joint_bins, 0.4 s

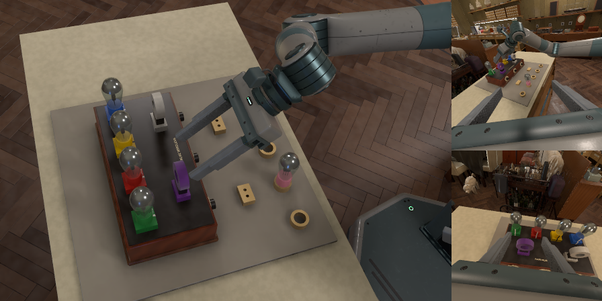R joints 68 37 -44 103 -147 96 49, 797 -312 214, 75 -15 -65, -20 -98 0, 78. L joints 58 32 -23 137 -96 79 16, 485 30 302, 29 -86 -42, -95 -32 0, 128. Torso joints 660. Camera 1045 123 949, -34 -46 -82, -86 51 8

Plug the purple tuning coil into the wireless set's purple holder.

160 145 101 155 160 143 159 155 128 128 128 128 128 128 128 255 128
